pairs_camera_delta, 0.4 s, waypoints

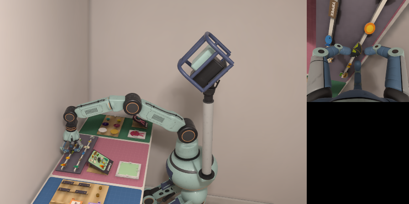R -496 291 1521, -14 89 44, -98 -20 9, 36, tips 0 -26 133, 23 13 132, -23 13 132. Base. Camera 1004, 11 -90 -43

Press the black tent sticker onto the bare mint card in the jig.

position x=-1 y=+10 z=+5 rotation rx=+0.0 ry=+0.3 rz=+0.2 grip=+1 thumb thumb_x=+0 thumb_y=+0 thumb_z=+0 index index_x=+0 index_y=+0 index_z=+0 middle middle_x=+0 middle_y=+0 middle_z=+0 | base forward=+0 left=+0 turn_left=+0.0
